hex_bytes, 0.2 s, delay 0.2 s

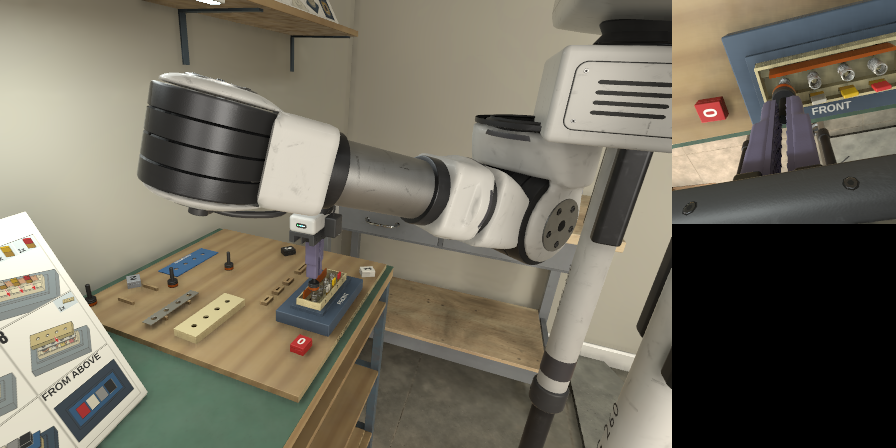R -25 338 643, 0 100 0, 37 0 93, 6. Base. Camera 450, 2 36 93, 100 -5 0

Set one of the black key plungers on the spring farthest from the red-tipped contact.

808803851800800800F6E800800800
